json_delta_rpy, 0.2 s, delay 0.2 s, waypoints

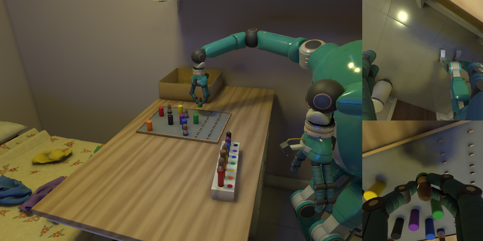R 532 -426 867, -1 0 -100, -79 62 1, 11, tips 0 -15 145, 12 14 146, -12 13 146. L 375 378 956, 0 0 -100, 0 -100 0, 126, tips 0 75 145, 12 -74 147, -12 -74 147. Camera 707 899 1411, -5 -90 -44, -100 8 -4

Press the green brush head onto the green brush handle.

{"right": {"position": {"x": -4.0, "y": 97.3, "z": 22.5}, "rotation": {"roll": 0.3, "pitch": 0.2, "yaw": -0.6}, "grip": 0.00, "thumb": {"thumb_x": 0.0, "thumb_y": 32.9, "thumb_z": -20.5}, "index": {"index_x": 0.0, "index_y": -26.4, "index_z": -13.5}, "middle": {"middle_x": 0.0, "middle_y": -25.9, "middle_z": -13.5}}, "left": {"position": {"x": 1.1, "y": -0.6, "z": -0.3}, "rotation": {"roll": 0.0, "pitch": 0.0, "yaw": 0.2}}}
